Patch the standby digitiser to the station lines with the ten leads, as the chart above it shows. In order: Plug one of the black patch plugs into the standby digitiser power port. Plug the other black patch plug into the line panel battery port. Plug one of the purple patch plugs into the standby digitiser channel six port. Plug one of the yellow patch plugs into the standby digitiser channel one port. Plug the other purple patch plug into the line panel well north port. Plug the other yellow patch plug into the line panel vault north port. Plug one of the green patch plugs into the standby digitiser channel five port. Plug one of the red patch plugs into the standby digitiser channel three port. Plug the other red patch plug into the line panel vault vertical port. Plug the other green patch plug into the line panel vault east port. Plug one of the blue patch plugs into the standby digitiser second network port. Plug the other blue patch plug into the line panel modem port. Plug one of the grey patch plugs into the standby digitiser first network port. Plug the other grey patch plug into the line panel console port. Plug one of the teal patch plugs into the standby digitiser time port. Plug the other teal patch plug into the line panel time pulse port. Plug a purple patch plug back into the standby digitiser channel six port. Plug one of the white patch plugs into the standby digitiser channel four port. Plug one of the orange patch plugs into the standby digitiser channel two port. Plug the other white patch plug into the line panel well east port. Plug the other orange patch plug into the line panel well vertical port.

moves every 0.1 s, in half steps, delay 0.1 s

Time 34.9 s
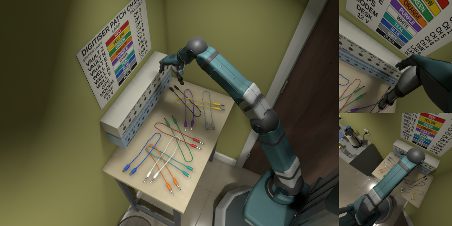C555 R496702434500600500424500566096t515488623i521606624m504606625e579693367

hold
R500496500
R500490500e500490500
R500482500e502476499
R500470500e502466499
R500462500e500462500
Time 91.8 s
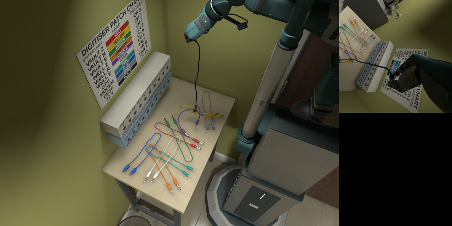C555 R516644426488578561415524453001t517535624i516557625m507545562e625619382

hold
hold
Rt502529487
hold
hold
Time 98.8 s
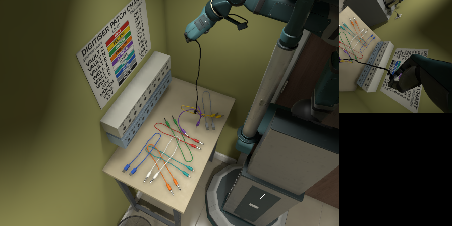C555 R516644426488578561415524453001t515535624i516557625m507545562e625619382

R492500506500502506500
R483498516503502511500
R474496528508504518500
R464496536509504527500
R460490541512506532500
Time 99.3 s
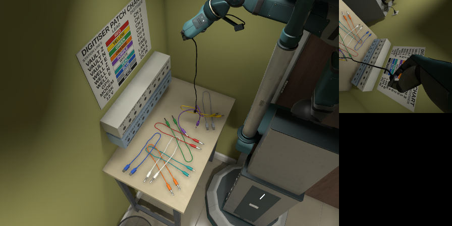C555 R511644430482574565412516456001t515535624i516557625m507545562e625619382

R460482541512504532500
R461474537514504533500
R464468536514504533500
R469462531514504533500
R472462528513502530500
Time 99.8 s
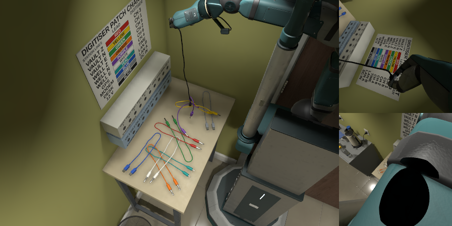C555 R501638440466560573408496461001t515535624i516557625m507545562e625619382

R478470521511502521500
R486478515507502514500
R494488507504500509500
hold
hold
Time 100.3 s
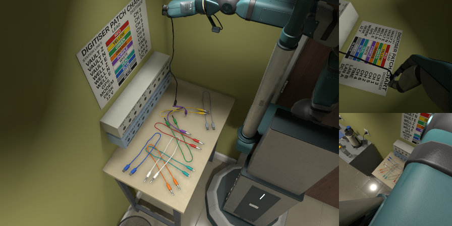C555 R495630446458547578409483461001t515535624i516557625m507545562e623620383

hold
hold
R500500500500500500500
hold
hold
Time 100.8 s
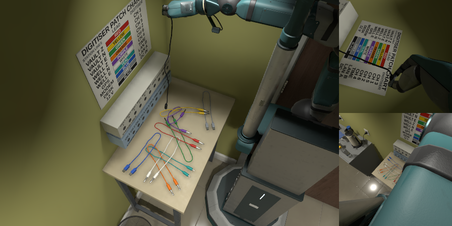C555 R495630446458546578409482461001t515535624i516557625m507545562e623620383

hold
hold
hold
hold
hold
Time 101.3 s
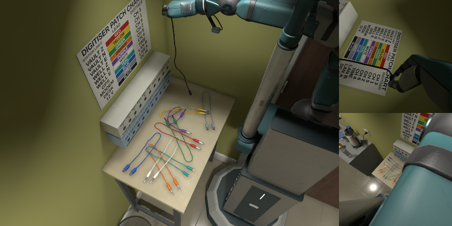C555 R495630446458546578410482461001t515535624i516557625m507545562e623620383

hold
hold
hold
hold
hold
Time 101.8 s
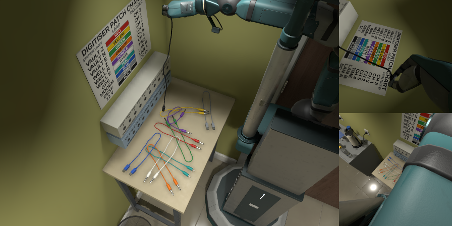C555 R495630446458546578409482461001t515535624i516557625m507545562e623620383

hold
hold
hold
hold
hold
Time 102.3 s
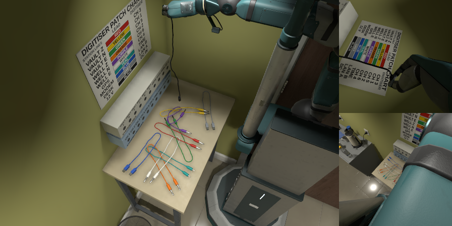C555 R495630446458546578409482461001t515535624i516557625m507545562e623620383

hold
hold
hold
hold
hold
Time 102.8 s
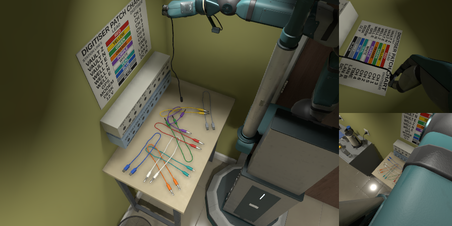C555 R495630446458546578409482461001t515535624i516557625m507545562e623620383

hold
hold
hold
hold
hold
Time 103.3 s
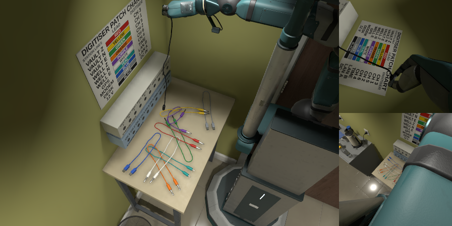C555 R495630446458546578409482461001t515535624i516557625m507545562e623620383

hold
hold
hold
hold
hold
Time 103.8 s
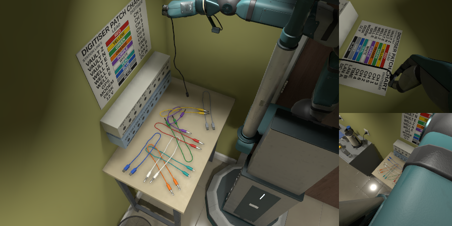C555 R495630446458546578409482461001t515535624i516557625m507545562e623620383

hold
hold
hold
hold
hold
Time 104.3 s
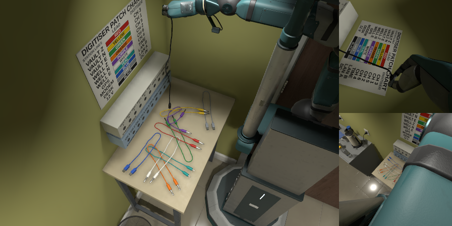C555 R495630446458546578409482461001t515535624i516557625m507545562e623620383

hold
hold
hold
hold
hold
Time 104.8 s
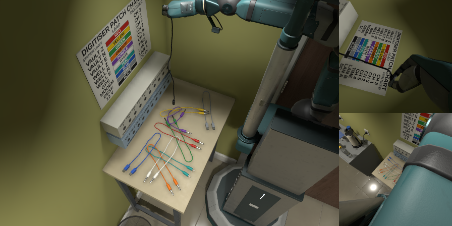C555 R495630446458546578409482461001t515535624i516557625m507545562e623620383

hold
hold
hold
hold
hold
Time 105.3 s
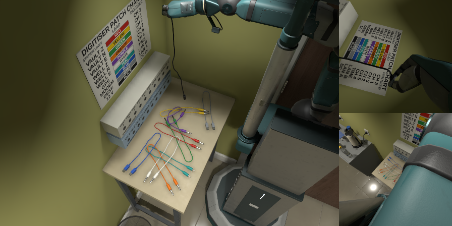C555 R495630446458546578409482461001t515535624i516557625m507545562e623620383

hold
hold
Rt505529487i506472486
hold
hold
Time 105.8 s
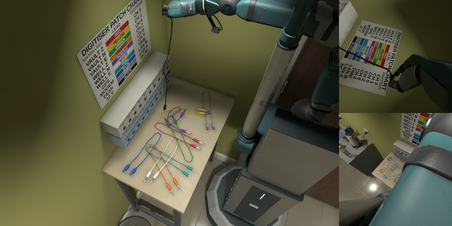C555 R495630446458546578409482461001t515535624i516557625m507545562e623620383

hold
hold
hold
hold
hold
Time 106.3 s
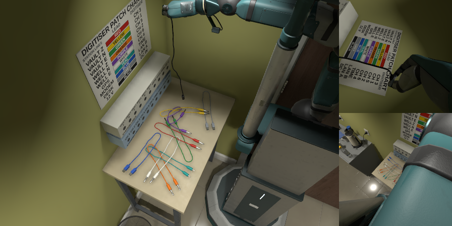C555 R495630446458546578409482461001t516535624i516557625m507545562e623620383

hold
R507508512499502498500
R514518524497506495500
R524528541496510493500
R533538554495512488500t504527488i505475488
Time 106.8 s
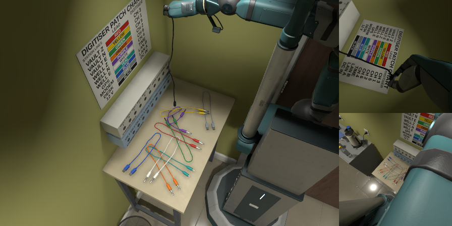C555 R497632448460548578408484463001t516535624i516557625m507545562e623620383

R538544561495514488500t502519493i503481493
R537546563495514488500t502515495i502486495
R538546561493514488500t502518494i503482493
R538546560493514488500t503521492i504479491
R539550558492514490500t503524490i505476489
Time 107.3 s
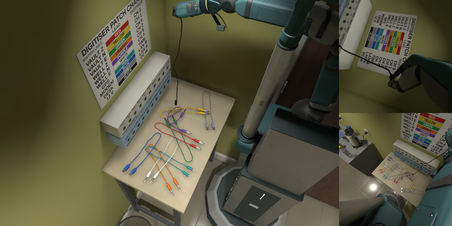C555 R506644464476556579403492476001t516535624i516558626m507545562e622620384

R536554553492512490500t503522491i505477490
R532558543492510490500t502519493i503480492
R529562530494508490500t502521492i504479491
R525566508494504492500t502514495i503486494
R521568489496502493500t501513496i502486495
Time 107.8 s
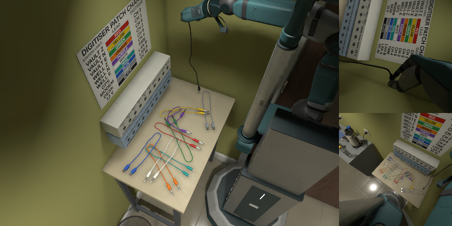C555 R516660476490563577401500486001t516535624i516558625m507545562e619620387

R520568472496498493500i502486495
R517570457496496493500t501515495i502484494
R517570449493494494500t502518493i503481492
R519570443494494492500t502521492i504479491
R520570437494492492500t503524490i505476489
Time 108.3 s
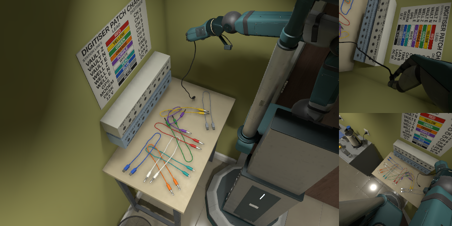C555 R521680467492567574401506484001t516535624i516558625m507545562e622620384

R521570435494490492500t503526488i505473487
R521572433494490492500t503529487i506471486
R520574433494490492500i506471485
R519576435496490493500
R518578439496490493500
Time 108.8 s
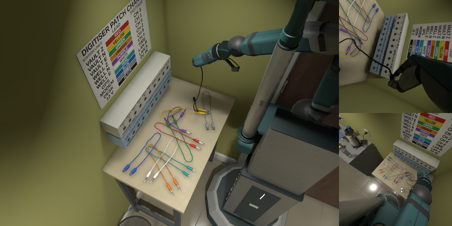C555 R527700450490571570404512475001t516536624i516558625m507545562e627619381

R516582444495490495500
R514588454497492495500
R509594471499494496500
R501596490503494497500t503526489i505474488
R488596515513488491500t502519493i504480492
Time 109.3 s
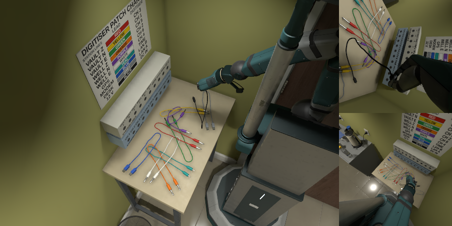C555 R532724437488573567407516467001t516536624i516558625m507545562e621620384

R476590537522478485500t501514495i503485494
R464578551533464476500t502517494i502481493
R458566559542452465500t503520492i500478490
R452552564545446462500t504523491i502476489
R447542569543446462500t505526489i505473487
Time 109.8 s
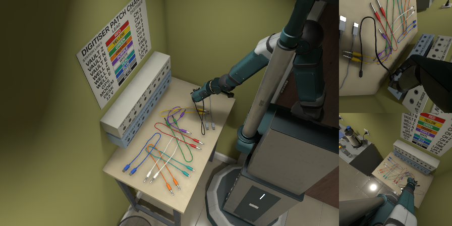C555 R524747448481557580424543451001t515536624i516558626m507545562e595627399

R443534568538450464500t504529487i506471485
R440528565533456469500
R438522556522468479500
R438516546511480488500
R452508533505490495500
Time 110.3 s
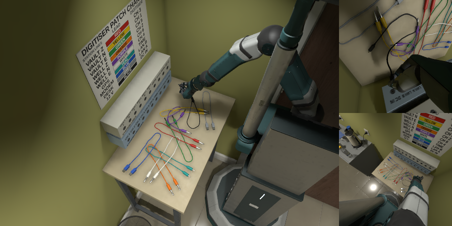C555 R507756466459540582465577446001t516536624i516558625m507545562e580640410

R468504519
R484500506t503526489i505474488
R494498500500500500500t502519493i503481492
Rt501513496i502487495
hold
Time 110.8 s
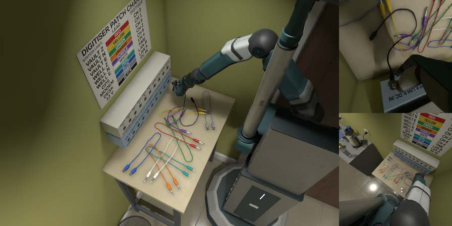C555 R499757471457539581470579446001t516535624i516558625m507545562e575644413

hold
hold
hold
hold
hold
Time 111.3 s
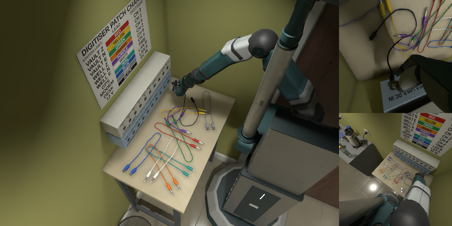C555 R499757471457539581470579446002t515535624i516558625m507545562e575644413

R493498504498502499500
R487496509494504498500
R485498509
R488498507
R490498506
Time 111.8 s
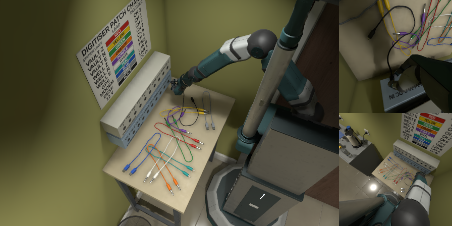C555 R497757472459541581469578445002t515535624i516558625m507545562e574645414

R493500504
R495500503
Rt502517494i503483494
Rt502520493i504480492
Rt502523491i504477490
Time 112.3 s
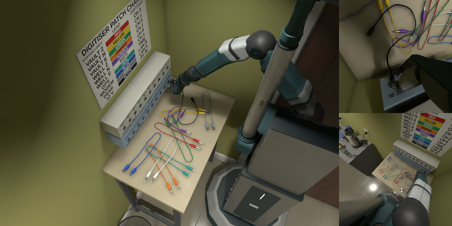C555 R495757473459541581469578445001t516535624i516558625m507545562e573646414

Rt503525489i504475488
Rt503528488i502472486
Rt504529487i503471485
hold
R498498501500500500500
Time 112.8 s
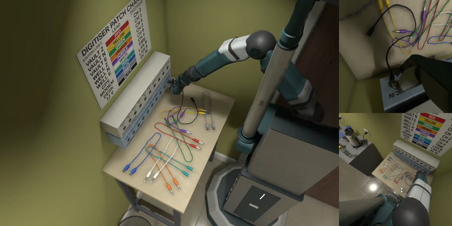C555 R495757473459541581470578445001t515536624i516558625m507545562e573646414

hold
R498500501
R490500506
R483500510
R483498510
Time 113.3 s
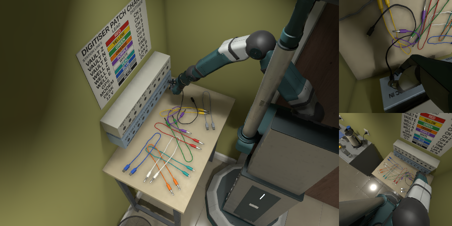C555 R495757473459541581470578445001t516536624i517558625m507545562e573647414

hold
hold
hold
R498498501t502525489i504475488
R502500499t500511496i501489496
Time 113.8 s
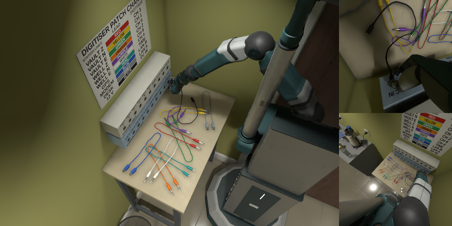C555 R493757474459542581470578445000t517536624i517558625m507545562e572647415

Rt500499500i500501500
R502498499t501497500i501503500
R506496493t501496500i500504500
R511492482500498500500t500494500i499506500m500499504
R520486470500496500500t499495500i499505500m500499506
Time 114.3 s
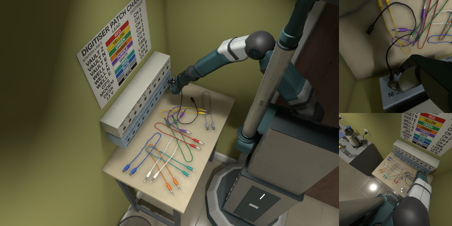C555 R494757473459541581470578445005t517533624i517561626m507545562e573647414

R531482460500496500500i499503500m500499507
R536482456500496500500t499499500m500500504
R533482459500496500500
R519490476t499500500i500499500m500500502
hold
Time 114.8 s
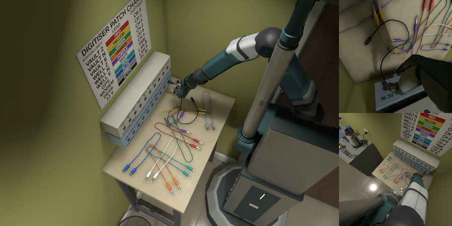C555 R502752462455541580472578444012t516528624i515566626m507544569e580638408

R500500500m500500502
Rm499500502
Rm499500502
Rm500500502
R512498493m500500502
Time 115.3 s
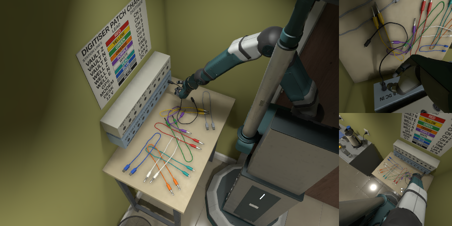C555 R502752462455541580472578444011t515528624i516565626m506543572e580638408

R536492482
R566484468496506501500
R596478455489516501500
R612480457479532503500
R612484467466554506500
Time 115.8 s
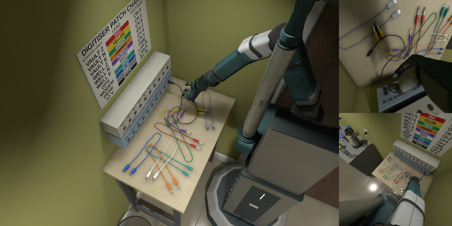C555 R516749455459544580468576443011t515528624i516565626m506543574e589631403

R591492482461562506500
R564498494466556504500
R537500501477538502500
hold
R504498501498504499500
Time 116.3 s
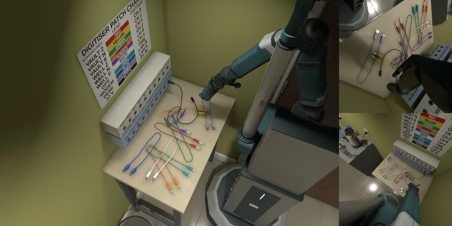C555 R539747450494565576438557446011t515528624i516565626m506543574e601625398

R502500501
hold
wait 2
Rt500496501i499506501
Rt500484502i499519502
Rt500472502i499529501
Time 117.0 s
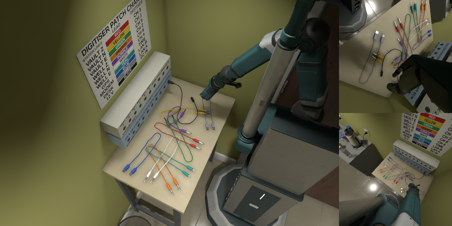C555 R539748450495566575437557446014t515526625i515568626m506543574e602625398

Rt500468499i500529498
Rt500474497i501523496
hold
hold
Rt500497499
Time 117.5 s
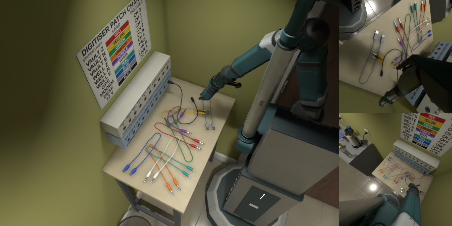C555 R539748450495566575437557446068t515490624i515603625m506543574e602625398

hold
hold
R490510514497512510500t500514501i500490501
R475522531497526520500t500517499i499487501
R460540552496540532500t500515497i500487500
R450556566495550544500t500510492i500489491
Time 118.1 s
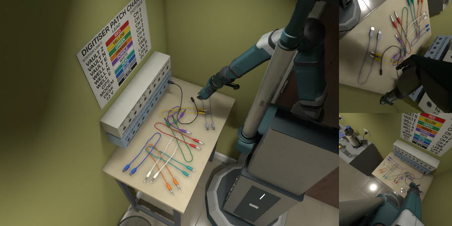C555 R537750453498567575429551452055t515499624i515595626m506543574e598627401

R450570566495548550500t501512485i501488484
R459578555499538551500t501511486i501489484
R472582538505526545500t501512490i501490490
R484582521509514537500t501511496i501490497
R494566507512506526500t501506499i501493499
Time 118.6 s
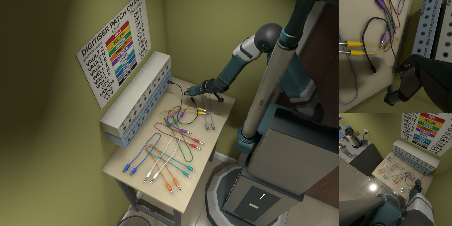C555 R525769469497569573402513484028t516517608i516577608m506543574e579644418

R498546499511500515500i501495500
R501524498506500508500i501496500
Ri500497500
Rt500503500
R501500498t500504500
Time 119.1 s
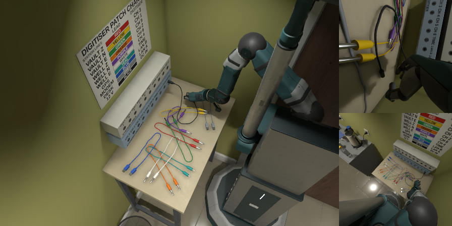C555 R524780470490563577401500487017t517523607i518567608m506543574e571657425

R501504498t500502499i501497499
R498520499502500501500i500498499
R496536501t500502499i501496499m500500499
R498536501t500501500i499501500m500500501
R500528500m500500501
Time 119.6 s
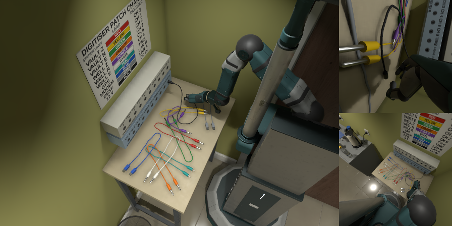C555 R524784470490562577401500487012t517527606i518565607m506543574e569661427

R501524498
R501522498500500500500
R500512500
hold
hold
